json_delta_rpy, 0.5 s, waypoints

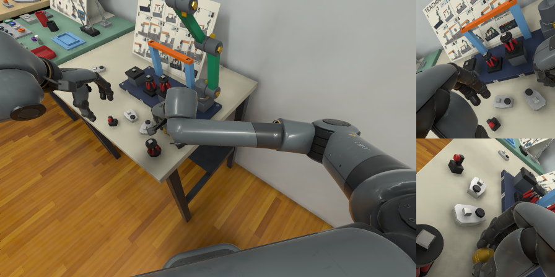R 547 47 17, 3 1 -100, 89 45 3, 17, tips 16 29 123, 25 63 125, 6 62 125, -14 42 56. L 539 199 163, 0 1 -100, -94 34 0, 63, tips 17 -7 123, 27 -86 125, 6 -86 124, -13 -40 67. Base. Head -11 54. Camera 121 -14 523, 57 -12 -81, -20 -98 0

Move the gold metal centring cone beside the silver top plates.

{"right": {"position": {"x": 0.0, "y": 0.0, "z": -0.3}, "rotation": {"roll": 0.0, "pitch": -0.1, "yaw": 0.0}, "grip": 0.31, "thumb": {"thumb_x": -0.1, "thumb_y": -7.4, "thumb_z": 0.0}, "index": {"index_x": 1.2, "index_y": 7.8, "index_z": 0.1}, "middle": {"middle_x": 0.0, "middle_y": 8.7, "middle_z": 0.1}, "ring": {"ring_x": 0.0, "ring_y": -1.0, "ring_z": 2.0}}, "left": {"position": {"x": 0.1, "y": -0.1, "z": 0.0}, "thumb": {"thumb_x": 0.1, "thumb_y": 0.3, "thumb_z": 0.0}, "index": {"index_x": -0.4, "index_y": -0.2, "index_z": 0.0}, "middle": {"middle_x": 0.0, "middle_y": 0.4, "middle_z": 0.0}, "ring": {"ring_x": -0.2, "ring_y": -0.4, "ring_z": -0.4}}}
